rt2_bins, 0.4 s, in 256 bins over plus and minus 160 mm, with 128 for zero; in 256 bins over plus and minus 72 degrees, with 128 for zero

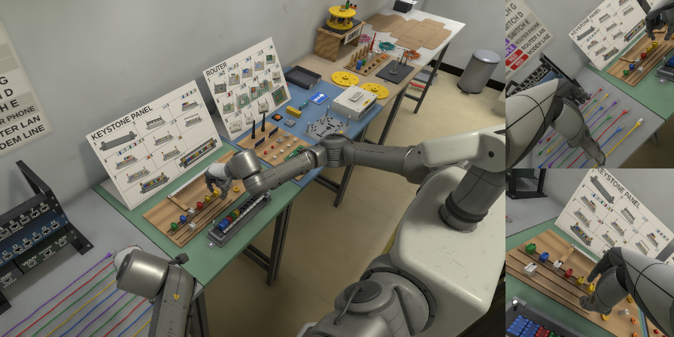R 681 16 95, 1 -1 -100, 100 0 1, 19, tips 15 26 134, 16 75 136, 7 47 77, -11 44 71. L 563 397 191, -1 0 -100, -98 20 1, 104, tips 9 10 133, 25 -112 135, 6 -113 135, -11 -113 131. Base. Camera 122 562 995, 43 -57 -71, -77 -64 5

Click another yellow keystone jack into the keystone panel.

0 158 130 107 128 129 129 211 128 128 128 128 128 128 128 128 130 128 128 128 128 128 128 128 128 128 0 128 128 128 128 128 128 128 128 128 128 128 128 128 128 128
